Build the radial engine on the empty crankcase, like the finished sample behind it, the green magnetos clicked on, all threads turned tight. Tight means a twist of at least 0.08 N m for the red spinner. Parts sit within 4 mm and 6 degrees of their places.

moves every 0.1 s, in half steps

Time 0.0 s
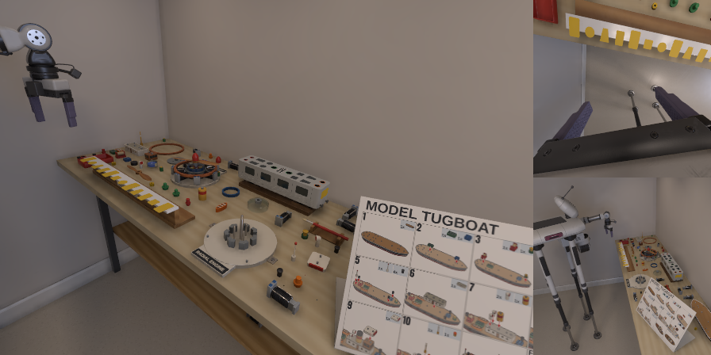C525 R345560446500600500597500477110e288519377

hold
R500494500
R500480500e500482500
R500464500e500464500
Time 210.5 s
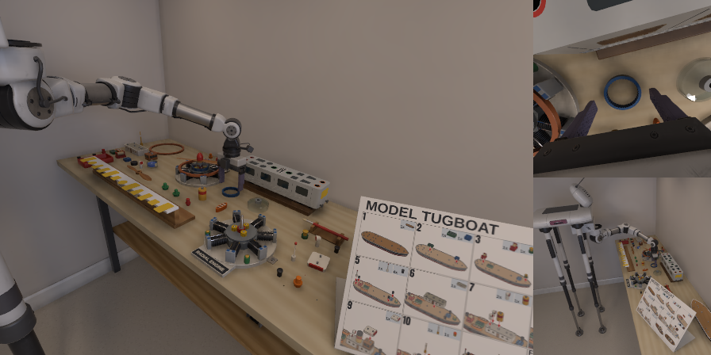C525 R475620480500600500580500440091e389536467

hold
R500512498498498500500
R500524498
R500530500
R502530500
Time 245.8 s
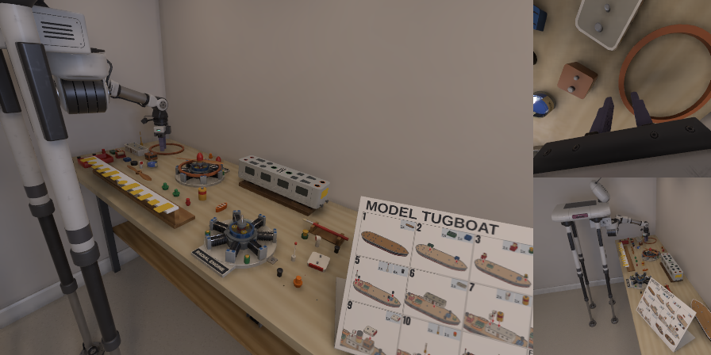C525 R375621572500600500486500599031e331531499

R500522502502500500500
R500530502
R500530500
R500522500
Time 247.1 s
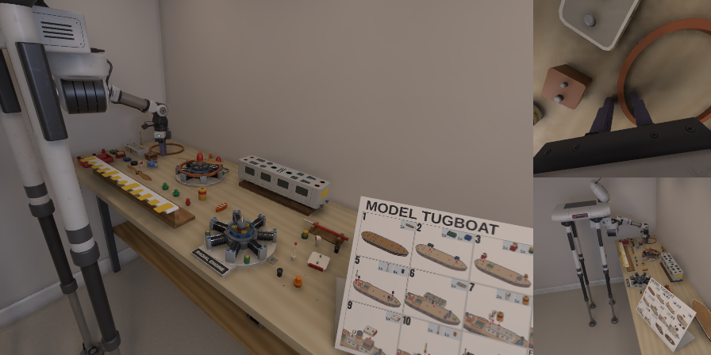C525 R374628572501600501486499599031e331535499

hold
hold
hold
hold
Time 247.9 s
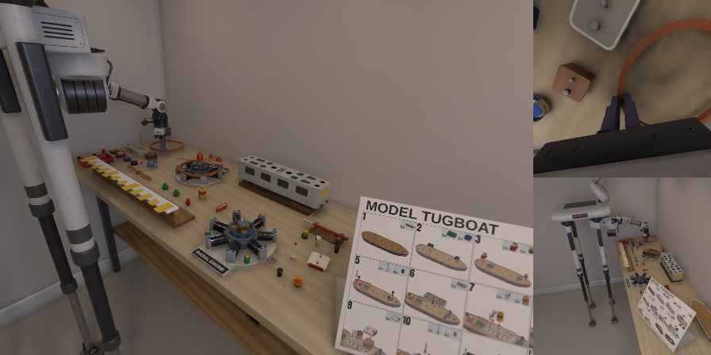C525 R374621572501600501486499599009e330532499

R500434500
R500448500e493480495
R500470498
R500488500
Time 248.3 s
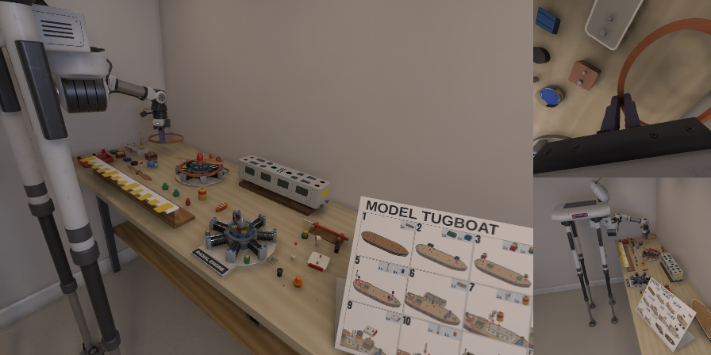C525 R375612572501600501486500599009e329527497

hold
hold
hold
R500484498
R503466496500502502500
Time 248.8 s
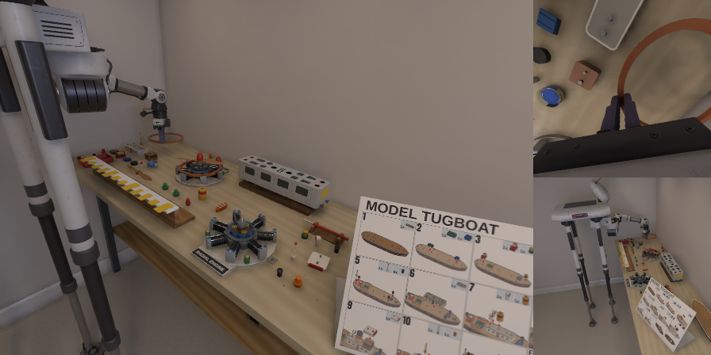C525 R375611572501600500486500599009e329527497

R508442487500506502500
R518430472500514500500
R537428445500528500500
R555438419500540500500
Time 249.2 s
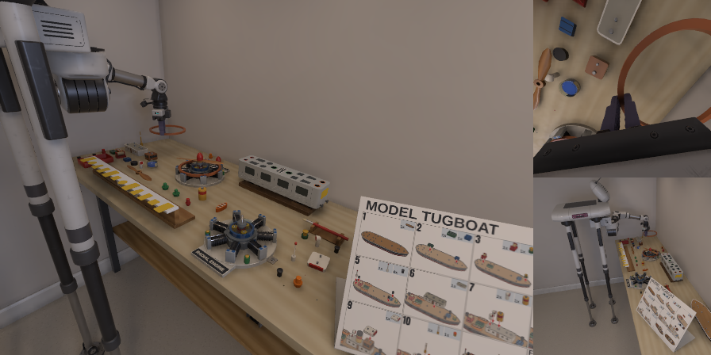C525 R377599568500600501494499600009e326518494

R566462401500546500500
R571484393498550500500
R573494392498552500500
R573500392500552500500
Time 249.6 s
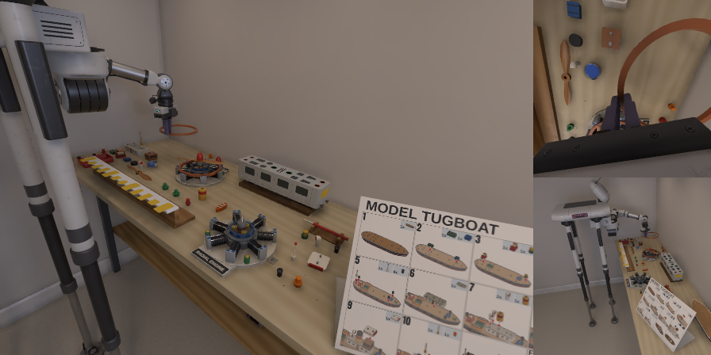C525 R392592547500600501528499596009e324512491

R573502392500554500500
R573500392498554500500
R573500392498552500500
R573502392500552500500
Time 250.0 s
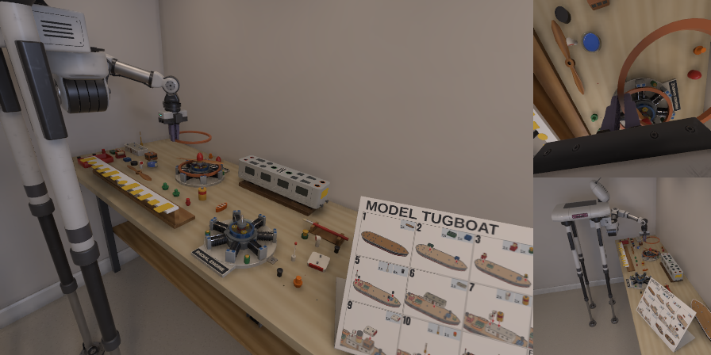C525 R407592524500600500562500578009e327510493

R573502394500552500500
R573500394498552500500
R571500393498552500500
R571500393500552500500
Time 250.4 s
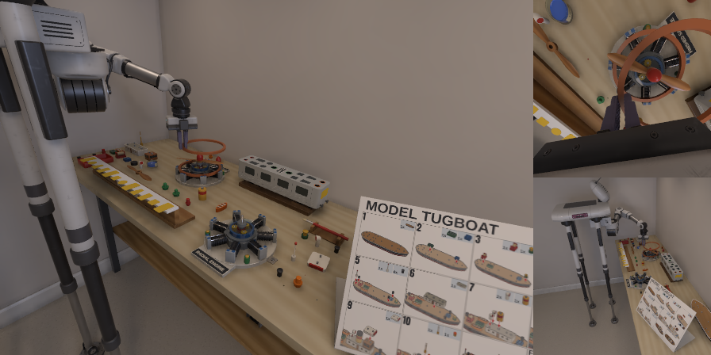C525 R423592502500600500587500549009e338509501

R573500394500552498500
R573500394498552498500
R573500394498552500500
R573500394500552500500
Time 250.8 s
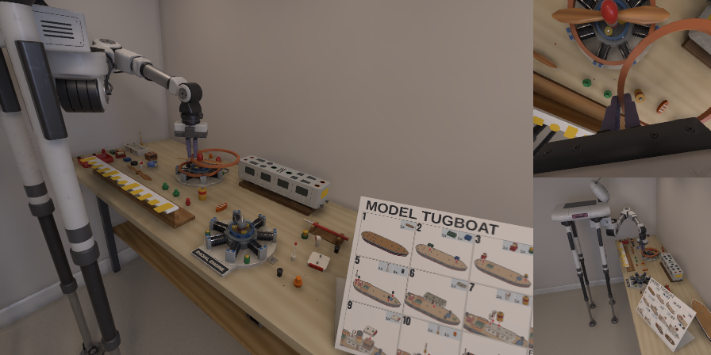C525 R441592476500600500600500507009e361510510

R573500394500552500500
R572498396498552500500
R572498396498552500500
R573500394500552498500
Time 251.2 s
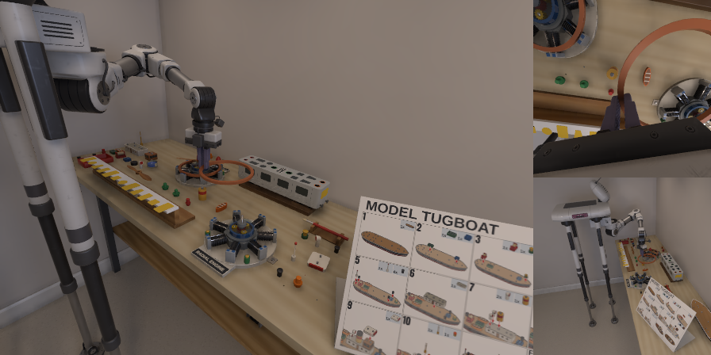C525 R457592453499600500595501469009e393511513

R573502394500550498500
R571504393498550498500
R570520399498550500500
R565540407498546500500
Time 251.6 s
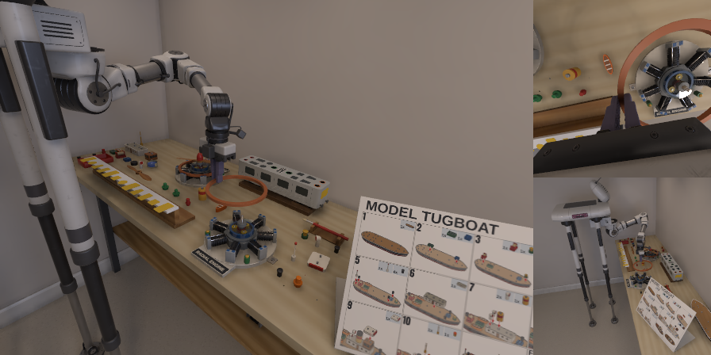C525 R472594431500600500577501436009e424515504

R547562432498534500500
R526576459498520498500e551554473
R513570484
R505554497
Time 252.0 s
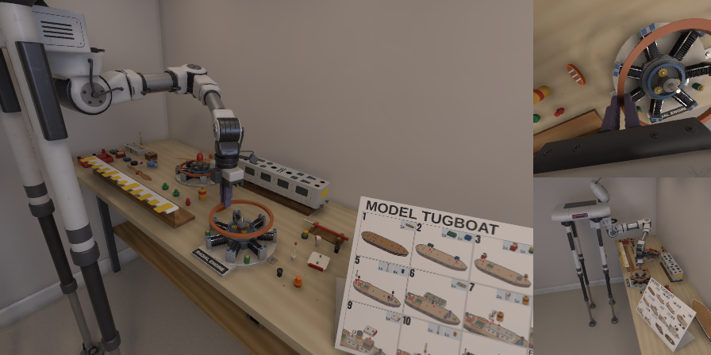C525 R479607421500600500565500424009e437525497

R500534500
R500522500500500500500
hold
R500502500
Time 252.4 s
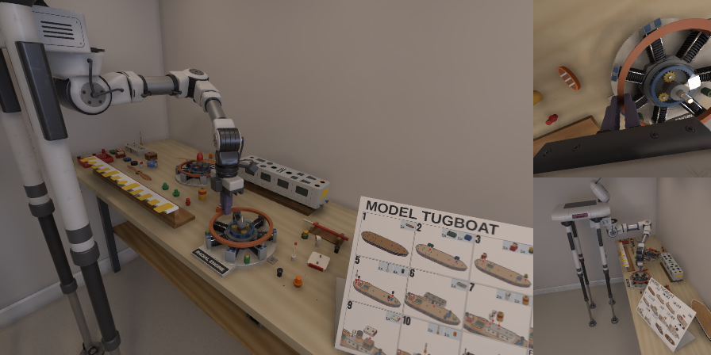C525 R480614421500600500565500424009e438528497

hold
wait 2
R500502500
R500504500
R500506500
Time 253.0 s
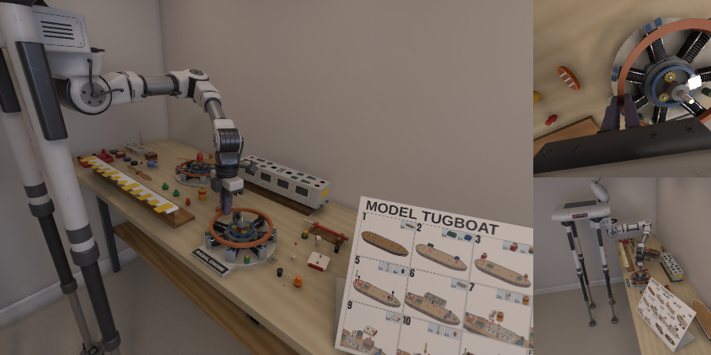C525 R479615421500600500565500424009e438528497

R500508500
R500510500
R500512500
R500512500
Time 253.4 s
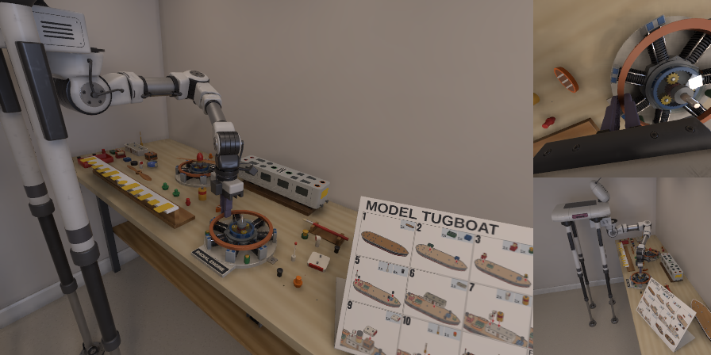C525 R480617421500600500565500424009e439529497

R498512500
R500508500
R500504500
hold
hold
R500500500500500500500
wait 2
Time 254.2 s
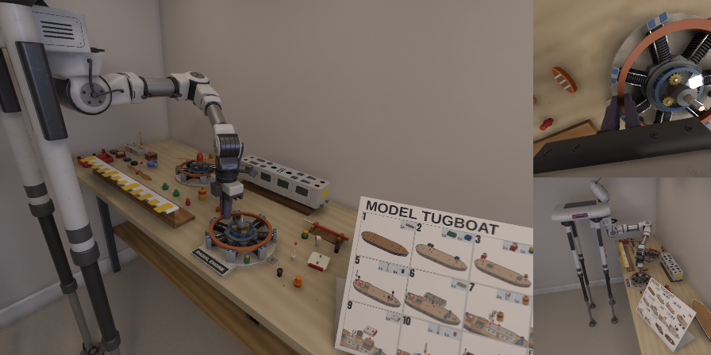C525 R479618421499600500565500424009e439530497

hold
R500500500500500500510
R500500500500500500509
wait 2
R500494500
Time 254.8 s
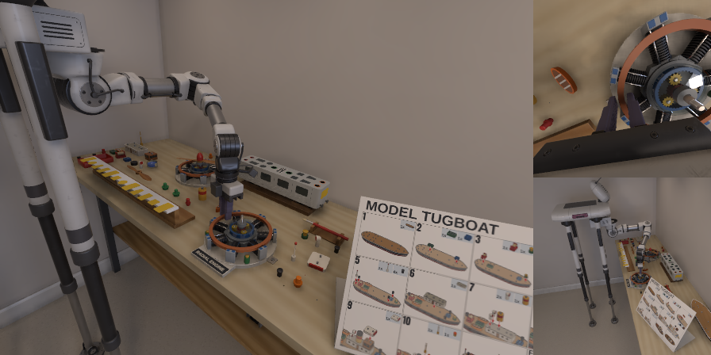C525 R479618421499600500565500424018e439530496

R500482500500500498500
R500462502
R495438509500496500500
R486432528500490500528
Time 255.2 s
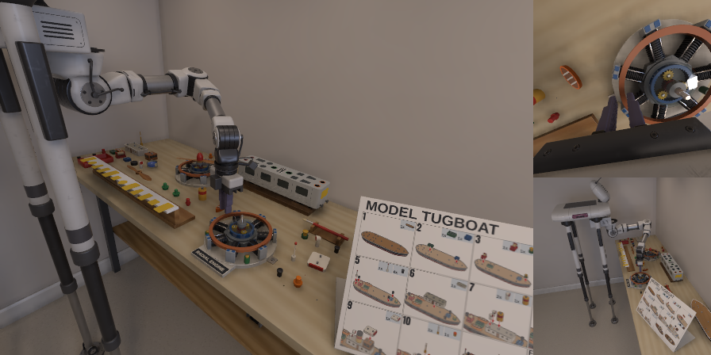C525 R479612421500600500565500424018e437525498

R470448562500476500500
R454470590500464500500
R444488603500460502500
R438498602500460502500
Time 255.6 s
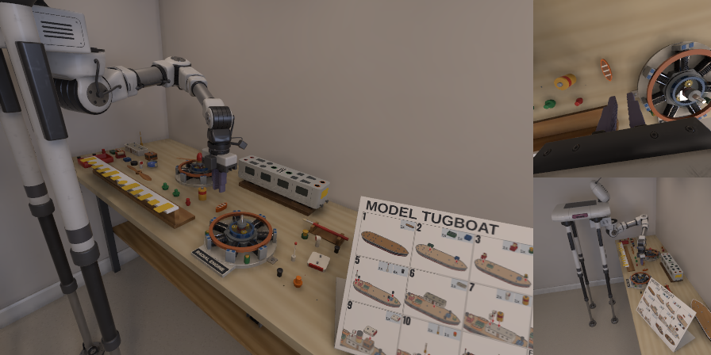C525 R470602438500600500581499441018e417518508

R434502599502458500500
R429502596502458500500
R425500592500458500500
R422500587500458500500
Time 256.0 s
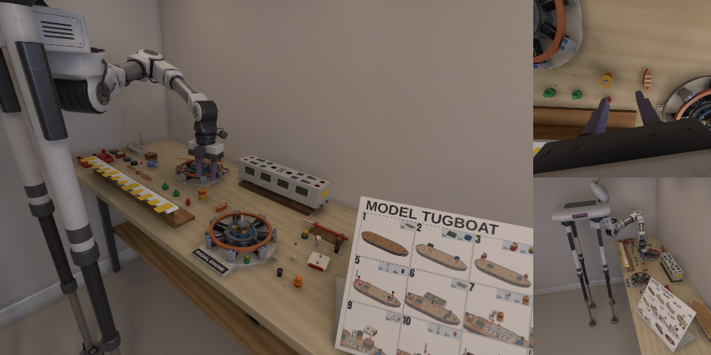C525 R457603456500600500594500465046e389515514

R418500585500458502500
R417500582500458502500
R413500580500460500500
R407500577502460500500
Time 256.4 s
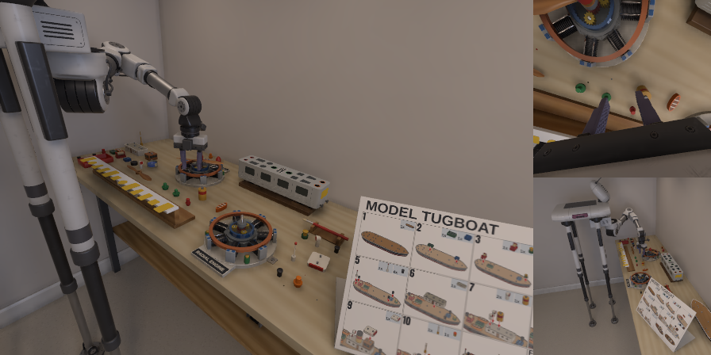C525 R437602477501600500600499499046e359511510

R404500570502458502500e370488448
R403500568500458502500e380490437
R403502566500458500500
R400500562500458500500
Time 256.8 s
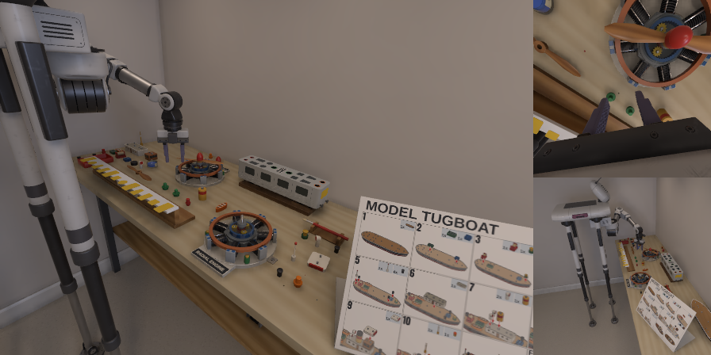C525 R418602490500600500597500526046e332508496

R397500555500458500500
R393500551502460502500
R392500548502460502500
R392504544500458500500
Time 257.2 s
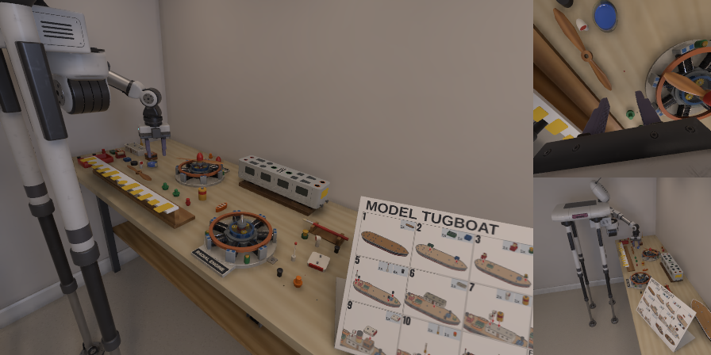C525 R396602501500600500585500553046e314505478

R391514538500458500500
R402530532500464500500
R428554521500474500500
R456568512500484502500
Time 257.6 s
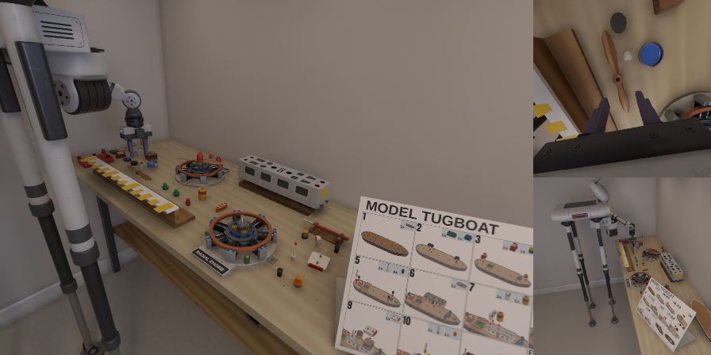C525 R374607508501600500566500575046e305507465

R481564505
R496548501502498500500
R502530500
R502516500500500500500
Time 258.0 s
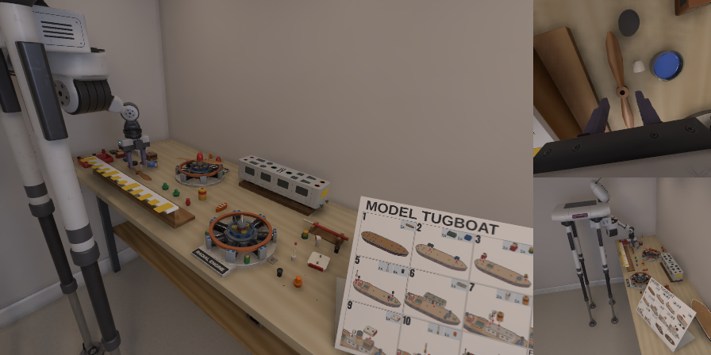C525 R370620509500600500562500578046e305514467

R500506500
R500502500
hold
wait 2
R500510500500502500500
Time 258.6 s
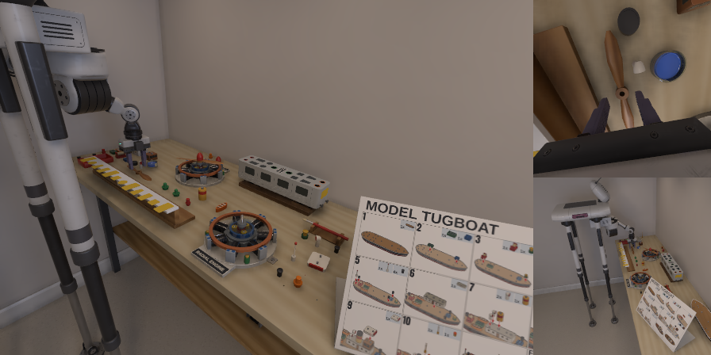C525 R370621509500600500562500578046e305515467

R500522502
R500530502500502500500
R500530502
R500522500
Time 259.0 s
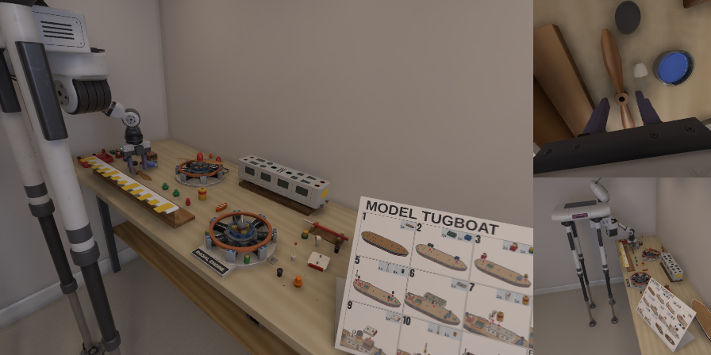C525 R370626510500600500564500577046e305518469

R500512500
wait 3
R500500500500500500469
hold
hold
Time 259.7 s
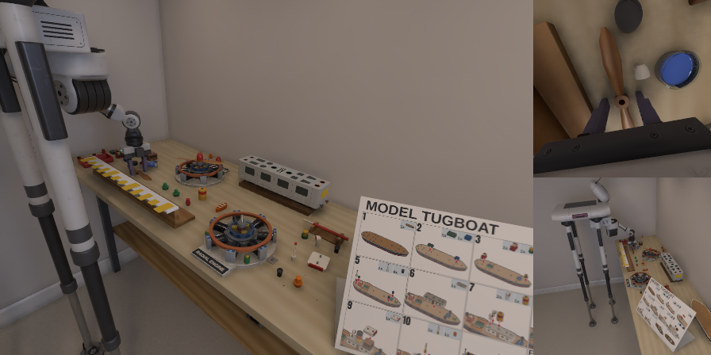C525 R370628510500600500564500577046e305519470

hold
hold
hold
hold
hold
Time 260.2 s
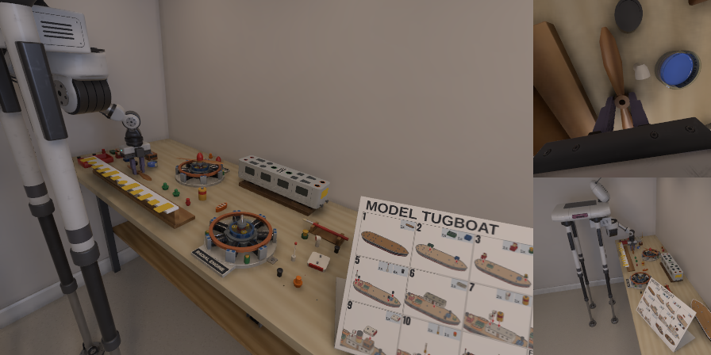C525 R370628510500600500564500577025e305519470

R500492500
R500478500e494488489
R500456500
R500436498
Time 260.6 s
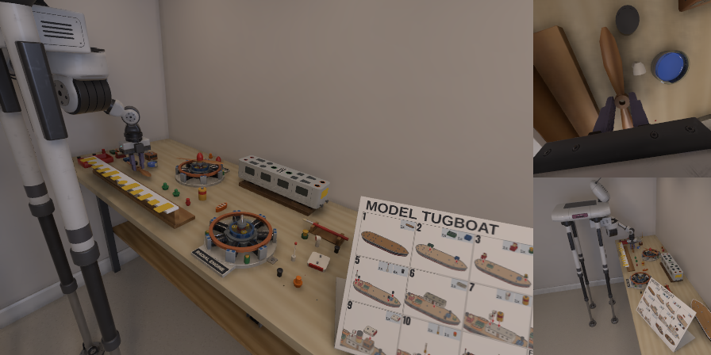C525 R370621510500600500564500577025e305517468

R500434500
R500450500
R500472500
hold
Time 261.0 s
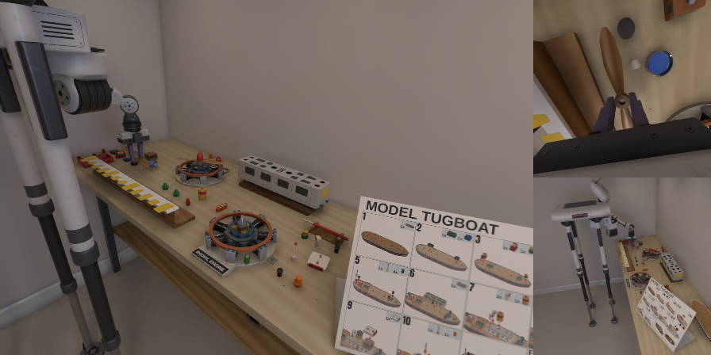C525 R370612510500600500564500577025e305509465

R500498500
hold
hold
R500484500500502500500
R504466499500504500500
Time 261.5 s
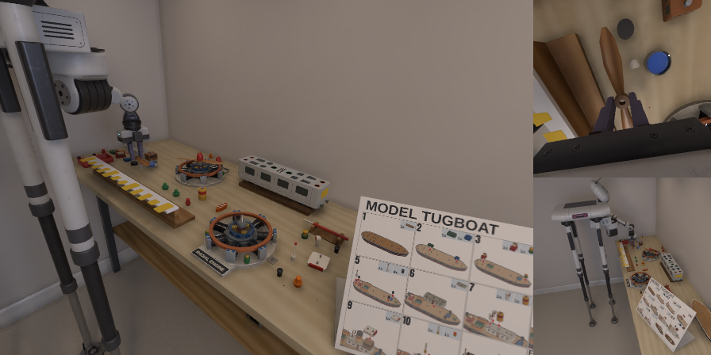C525 R370610510500600500564500577025e305508464

R517446494500510500500e500482488
R536434491500518500500e497498493
R565438484500536500500e513500522
R593452474500552500500
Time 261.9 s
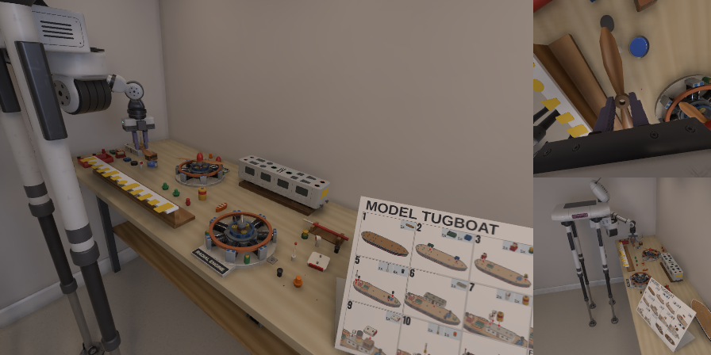C525 R378598508500600500575500567025e306505464

R608472466500560500500
R613488461500562500500
R612498456500564500500
R610500452498564500500
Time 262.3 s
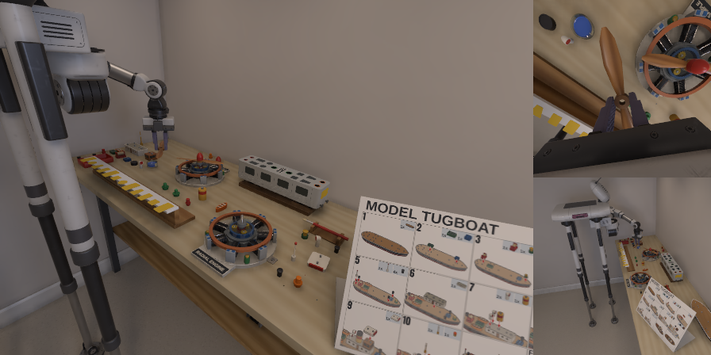C525 R405594499499600500598500521025e318505483

R609500448498564498500
R606500443500564498500
R602500439500562498500
R601500434500562500500
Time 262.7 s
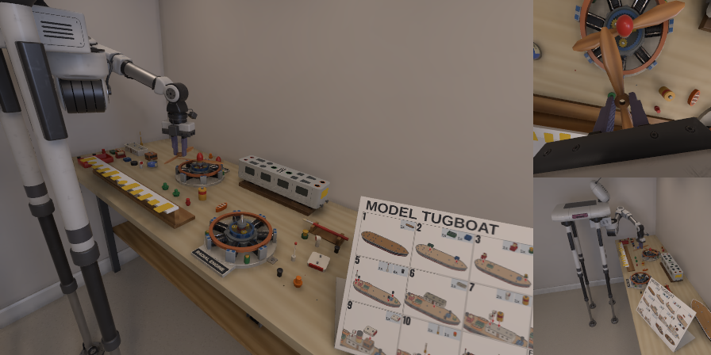C525 R427594486500600500597500475025e339507501

R600500430500564500500
R598500428500564500500
R594500425498564498500
R591500421498564498500
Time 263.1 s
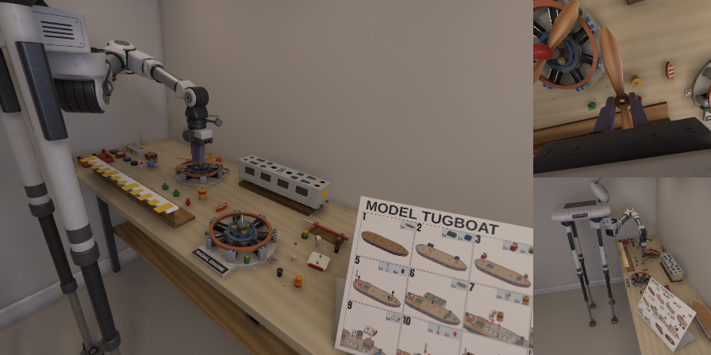C525 R446594473500600500578500437025e368510512

R588498416500564500500
R584498414500562500500
R580500411500562498500
R579500409500564498500
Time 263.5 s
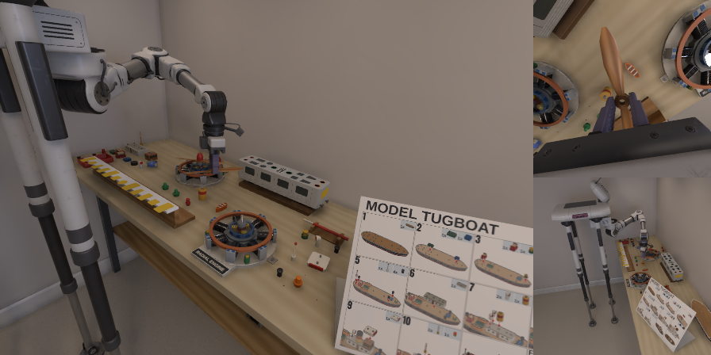C525 R466594452500600500535500407025e399512512

R573500404500564500500
R570500401498564500500
R566500399498564500500
R562498396498562498500
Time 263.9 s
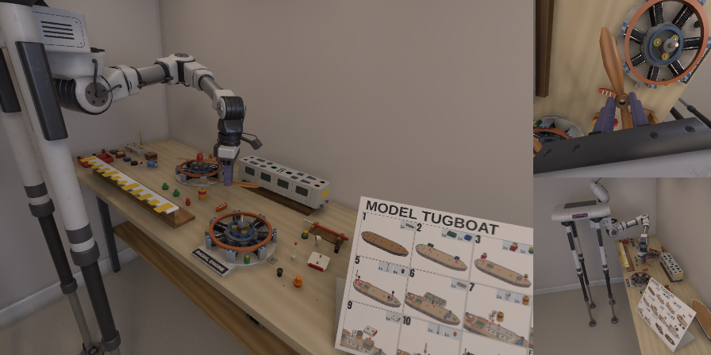C525 R481594430499600500489500401025e426515503

R557498393500562498500
R553500393500562498500
R544502399500558500500
R533508416498548500500
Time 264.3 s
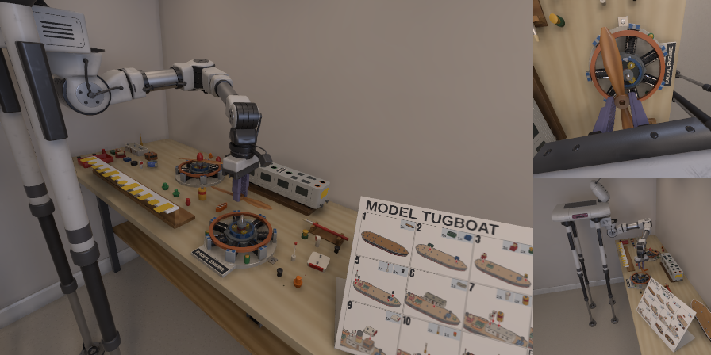C525 R492595408500600500447500415025e447518488

R520522448498530500500
R507536479
R503534496
R500522500
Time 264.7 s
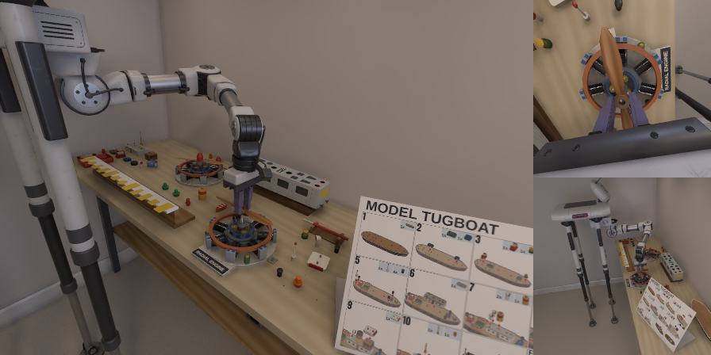C525 R494601404500600500440500420025e452522483

R500510500
hold
R500500502
hold
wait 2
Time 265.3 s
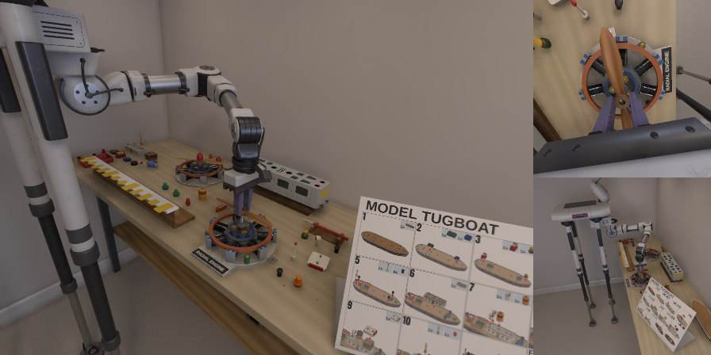C525 R493602404500600500440500420025e452523483

R500502500502500500500
R502504502504498501500
R502506502504498503500
R500508500
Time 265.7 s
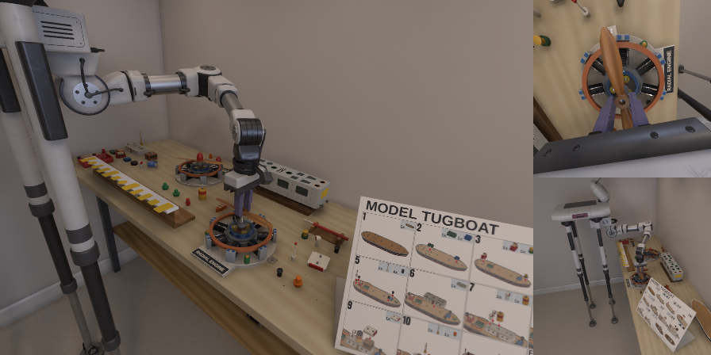C525 R494603404499600502441501419025e453523482

R500510500
R500512500
R500512500
R500512500
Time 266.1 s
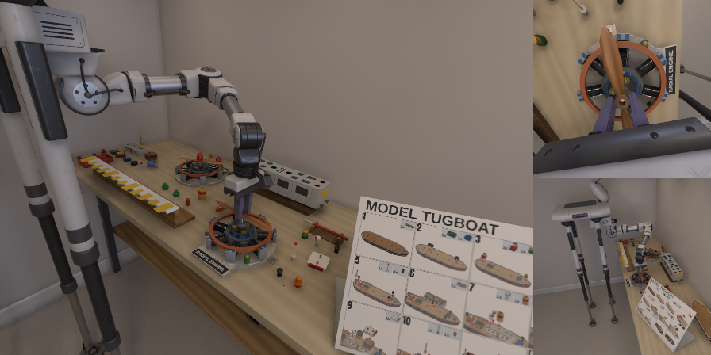C525 R494605404499600502441501419025e454524481

R500512500
R500512500
R500512500
R500510500
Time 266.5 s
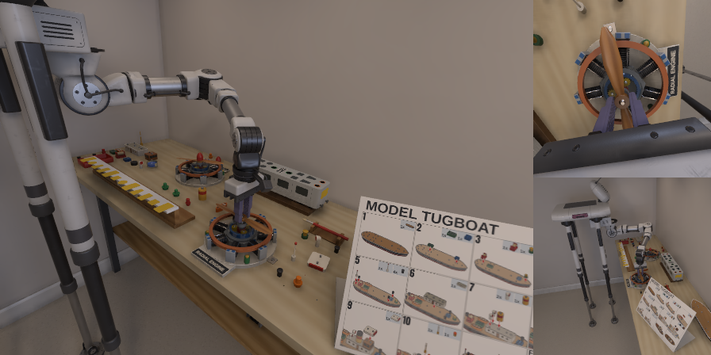C525 R494608404499600502441501419025e454526481

R500510500
R500512500
R500512500
hold
